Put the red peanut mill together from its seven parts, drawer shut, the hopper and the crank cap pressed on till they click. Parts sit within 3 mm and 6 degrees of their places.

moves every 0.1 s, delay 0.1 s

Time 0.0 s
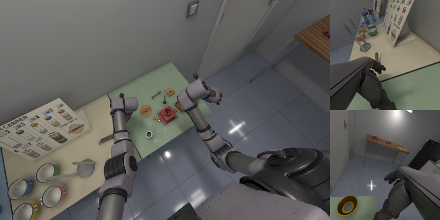C569 R557667336498597523600500507096t515488623i526605624m505606625r484606622l460602603e562652254 L432706321501594534574476563096t515512623i526395624m505394625r484394622l460398603e459626244

hold
R500500503500499500500
R500501513502496501500
R500502529505492503500
R500502547508487505500
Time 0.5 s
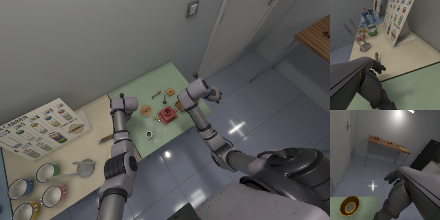C569 R557668340496597525599501511096t515488623i526605624m505606625r484606622l460602603e563652255 L432706321501594534574476563096t515512623i526395624m505394625r484394622l460398603e459626244

R500500563511483507500
R501497572512482509500
R502492576514481511500
R505484577515482513500
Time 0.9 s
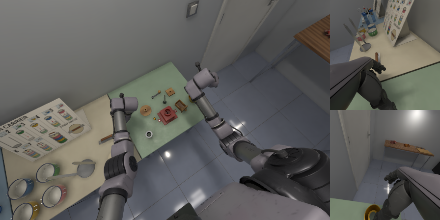C569 R556667367479591535594508534096t515488623i526605624m505606625r484606622l460602603e572649267 L432706321501594534574476563096t515512623i526395624m505394625r484394622l460398603e460626244

R508477569515485513500
R511472562515488514500
R512470551513490513500
R512473537511493510500
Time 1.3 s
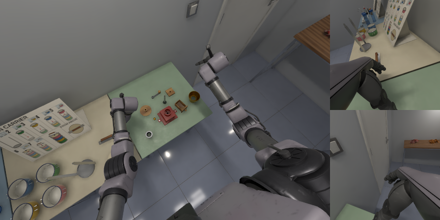C569 R558659392457579545583515553096t515488623i526605624m505606625r484606622l460602603e586639282 L432706321501594534574476563096t515512623i526395624m505394625r484394622l460398603e460626244

R509480523508496507500
R505490511
hold
hold
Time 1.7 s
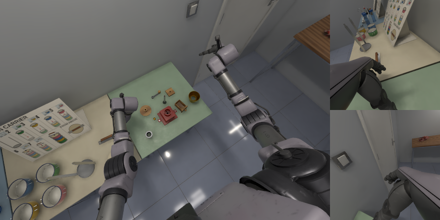C569 R562651403446569549578517561096t515488623i526605624m505606625r484606622l460602603e592632287 L432706321501594534574476563096t515512623i526395624m505394625r484394622l460398603e459626244

R500500500
hold
L493497501501499501500
L482492502503498503500
L472487503505496504500
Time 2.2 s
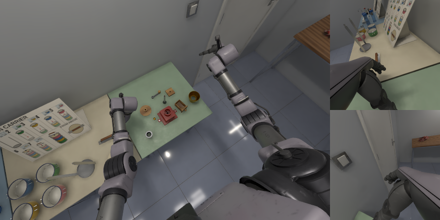C569 R562651403447569549578517561096t515488623i526605624m505606625r484606622l460602603e592632287 L430705321500594535573476564096t515512623i526395624m505394625r484394622l460398603e459626244

L469485502505496504500
L467483502506495505500
L465481501506495506500
L464479500507495506500
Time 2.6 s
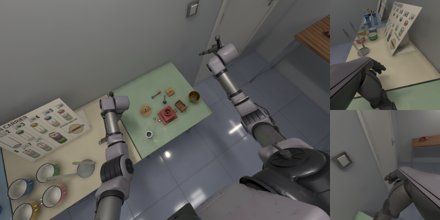C569 R562651403446568549578517561096t515488623i526605624m505606625r484606622l460602603e592632287 L416699322491590542571476566096t515512623i526395624m505394625r484394622l460398603e456628241

L462476499507495507500
L462475497507495507500
L461472496507495508500
L461470494508495509500
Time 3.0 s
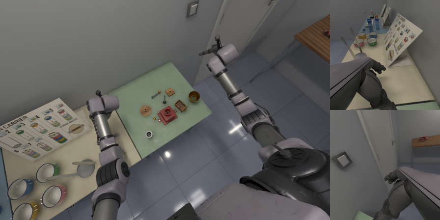C569 R562651403446569549578517561096t515488623i526605624m505606625r484606622l460602603e592632287 L400688322480584550568476569096t515512623i526395624m505394625r484394622l460398603e452630238

L462468493508496509500
L462465491508495509500
L462464490508495509500
L465463488508496509500
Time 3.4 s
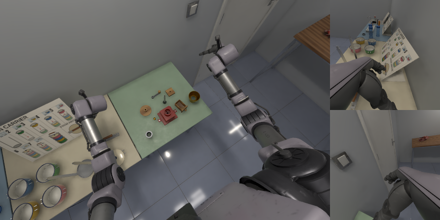C569 R562651403446568549578517561096t515488623i526605624m505606625r484606622l460602603e592632287 L384674319466575557567476571096t515512623i526395624m505394625r484394622l460398603e448633234

L466460486508496510500
L469458485508496510500
L471457485508496511500
L473457483508496511500
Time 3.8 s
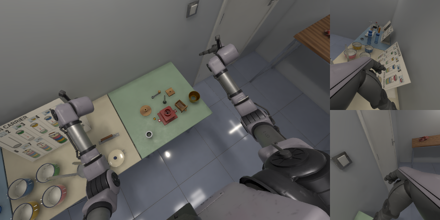C569 R562651403446568549578517561096t515488623i526605624m505606625r484606622l460602603e592632287 L370657314454563563566477572096t515512623i526395624m505394625r484394622l460398603e443635228

L475455482508496511500
L478454480508497511500
L482454479508497511500
L485454479508498511500
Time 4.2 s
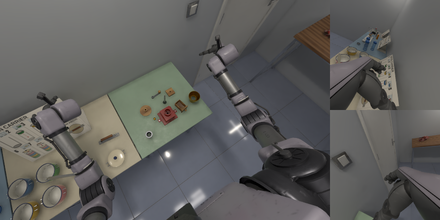C569 R562651403446568549578517561096t515488623i526605624m505606625r484606622l460602603e592632287 L359637306442547567566479572096t515512623i526395624m505394625r484394622l460398603e438637223

L488455480507498511500
L490456479507498511500
L493456478507498511500
L496457478507499511500
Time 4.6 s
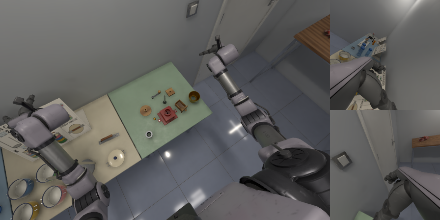C569 R562651403446569549578517561096t515488623i526605624m505606625r484606622l460602603e592632287 L354618297434531569567482572096t515512623i526395624m505394625r484394622l460398603e434638217

L499458479507499510500
L502460480506499510500
L503462480506499510500
L505464480506500510500
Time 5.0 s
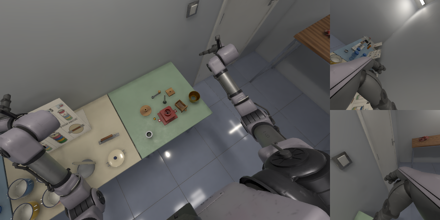C569 R562651403446569549578517561096t515488623i526605624m505606625r484606622l460602603e592632287 L354600289430515570569485571096t515512623i526395624m505394625r484394622l460398603e430639212

L506465480505500509500
L508468482505500509500
L509470483505500508500
L509473484504500508500
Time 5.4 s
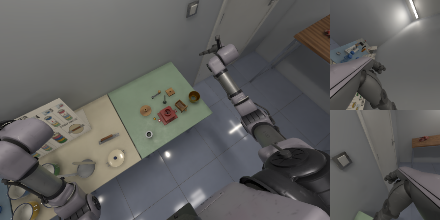C569 R562651403446569549578517561096t515488623i526605624m505606625r484606622l460602603e592632287 L357587282429502571570488570096t515512623i526395624m505394625r484394622l460398603e426639207

L509475486503501507500
L507482490503501505500
L504492495
L501499499
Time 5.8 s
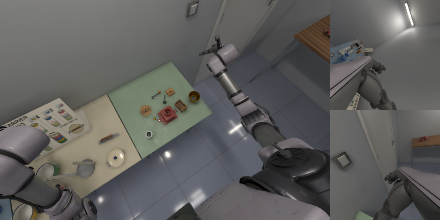C569 R562651403446569549578517561096t515488623i526605624m505606625r484606622l460602603e592632287 L360576276430491571572491569096t515512623i526395624m505394625r484394622l460398603e424639204

hold
hold
B497503503
B490509509
B479519518
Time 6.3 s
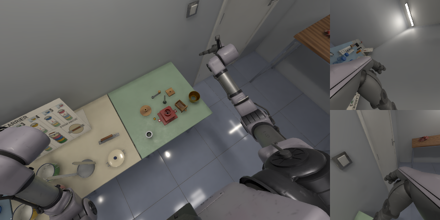C569 R561650403446568549578517561096t515488623i526605624m505606625r484606622l460602603e592633287 L360576275430491571572491569096t515512623i526395624m505394625r484394622l460398603e424639203

B468527527
B459535534
B454539539
B451541541
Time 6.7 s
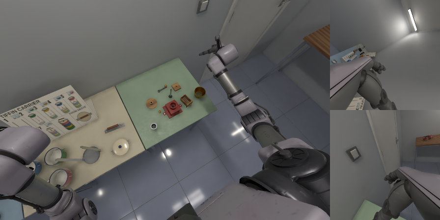C569 R561647406446569549577517562096t515488623i526605624m505606625r484606622l460602603e594629290 L362573275429491570571491570096t515512623i526395624m505394625r484394622l460398603e427636204

B451541542
B454539539
B459535535
B467528528
